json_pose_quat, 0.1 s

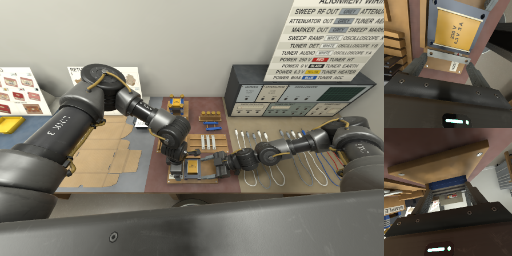R 327 -80 43, 7 82 -57, -100 8 0, 78. L 333 40 57, 0 1 -100, -100 8 0, 95. Base. Head -4 54. Camera 123 -7 670, 58 -4 -81, -8 -100 0
{"right": {"position": [0.327, -0.080, 0.043], "rotation": [0.339, -0.601, 0.652, 0.313], "gripper": 0.078}, "left": {"position": [0.333, 0.040, 0.057], "rotation": [0.002, -0.678, 0.735, 0.002], "gripper": 0.095}, "base": [0.000, 0.000, 0.000], "head": [-0.077, 0.944]}

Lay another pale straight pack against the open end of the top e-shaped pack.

{"right": {"position": [0.326, -0.079, 0.043]}, "left": {"position": [0.333, 0.040, 0.058], "gripper": 0.084}}
